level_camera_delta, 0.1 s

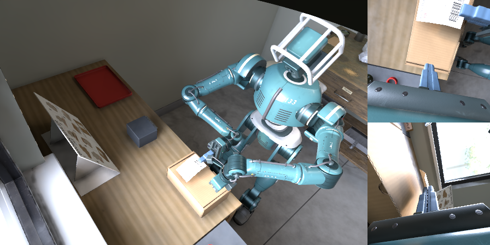R 182 973 671, -77 6 -63, -5 -100 -4, 0. L 232 945 532, -13 98 16, 76 0 65, 0. Base. Camera 1957, 8 74 67, 99 -11 0

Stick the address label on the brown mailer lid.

R534506476504500495499 L500500500500500500501 B500500500
